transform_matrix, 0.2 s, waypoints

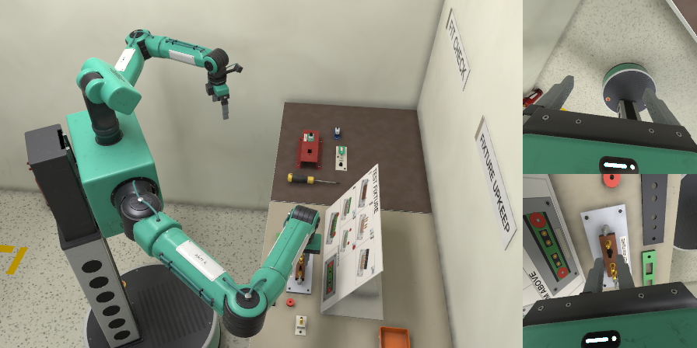R 507 -382 79, -1 0 -100, -87 50 1, 20. L 484 291 228, 0 0 -100, 0 -100 0, 110. Base. Camera 41 -1209 1437, 26 65 -71, 92 -39 -2
right matrix: -0.497 -0.868 -0.010 0.507 -0.868 0.497 -0.003 -0.382 0.007 0.007 -1.000 0.079; gripper: 0.020
left matrix: 1.000 0.001 -0.003 0.484 0.001 -1.000 0.000 0.291 -0.003 0.000 -1.000 0.228; gripper: 0.110
base: 0.000 0.000 0.000

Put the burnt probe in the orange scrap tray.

right matrix: -0.497 -0.868 -0.010 0.507 -0.868 0.497 -0.003 -0.382 0.007 0.007 -1.000 0.064
left matrix: 1.000 0.001 -0.002 0.484 0.001 -1.000 0.000 0.291 -0.002 0.000 -1.000 0.228
